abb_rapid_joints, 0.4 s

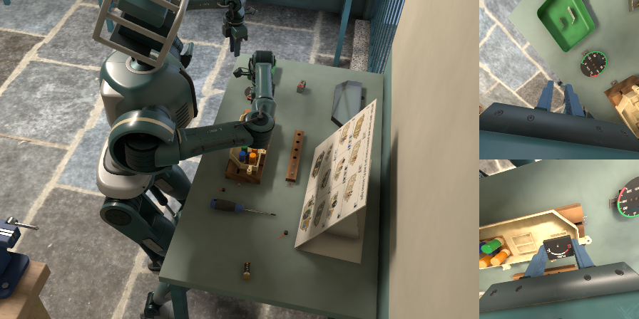R joints 85 -17 -88 74 -95 93 100, 360 177 101, 0 -1 -100, 18 98 -1, 47. L joints 121 108 -107 126 -90 104 -133, 270 450 150, 1 0 -100, 46 -89 1, 22. Torso joints 389. Base. Camera 283 -1110 1256, 1 68 -74, 100 2 3
T_ROB_R: MoveAbsJ [85.1,-16.6,-87.7,73.5,-95.4,92.6,100.4], vmax, fine, tool0;
T_ROB_R: g_MoveTo 47.1;
T_ROB_L: MoveAbsJ [120.6,107.6,-107.2,126.3,-90.2,104.4,-132.7], vmax, fine, tool0;
T_ROB_L: g_MoveTo 22.4;
Set_torso [388.7];
Set_base [0.0,0.0,0.0];

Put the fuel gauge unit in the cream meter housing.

T_ROB_R: MoveAbsJ [84.8,-16.4,-87.9,73.4,-95.6,92.3,100.6], vmax, fine, tool0;
T_ROB_R: g_MoveTo 42.3;
